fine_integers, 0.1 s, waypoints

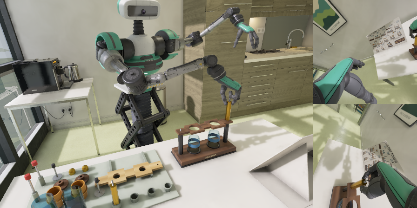R 559 123 989, -1 0 -100, 77 64 -1, 7, tips 13 31 124, 18 61 125, 7 45 69, -10 41 62, -22 41 56. L 411 489 1205, -1 0 -100, -100 1 1, 96, tips 15 12 123, 21 -106 124, 4 -106 125, -13 -107 122, -28 -104 102. Base. Camera 952 -597 1309, -74 55 -38, 62 79 -5
55910,12311,98894,-13223,-28397,33,714,1280,3081,12410,1801,6117,12539,667,4472,6918,-961,4103,6186,-2151,4055,5552,41062,48929,120509,22098,-22281,-57,9600,1511,1201,12309,2106,-10569,12422,399,-10624,12529,-1252,-10687,12155,-2813,-10441,10220,0,0,0

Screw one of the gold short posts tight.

55844,12323,98884,-13284,-28387,62,1352,1454,2632,12416,1467,6697,12541,667,4468,6834,-968,4099,6199,-2087,4063,5469,41025,48837,120570,22223,-22197,-16,9600,1512,1201,12309,2106,-10569,12422,399,-10624,12529,-1252,-10687,12155,-2813,-10441,10220,29,0,3
